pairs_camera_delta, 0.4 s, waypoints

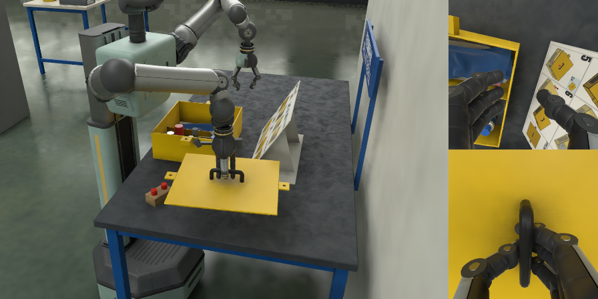R 5 82 1381, 5 87 49, 5 -49 87, 0, tips 0 -4 141, 23 -1 144, 0 7 146, -23 -2 144. L 94 -280 1853, -1 88 48, 100 5 -8, 41, tips 0 26 145, 23 -33 146, 0 -32 147, -23 -33 147. Base. Camera 912, 1 -87 -49

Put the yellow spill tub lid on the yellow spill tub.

R: position x=-63 y=-29 z=+6 rotation rx=+0.3 ry=-10.1 rz=-4.9 thumb thumb_x=+0 thumb_y=+19 thumb_z=-11 index index_x=+0 index_y=-6 index_z=-3 middle middle_x=+0 middle_y=-17 middle_z=-8 ring ring_x=+0 ring_y=-8 ring_z=-5 | L: position x=+0 y=+0 z=+0 grip=+1 thumb thumb_x=+0 thumb_y=+0 thumb_z=+0 index index_x=+0 index_y=+0 index_z=+0 middle middle_x=+0 middle_y=+0 middle_z=+0 ring ring_x=+0 ring_y=+0 ring_z=+0 | base forward=+0 left=+0 turn_left=+0.0
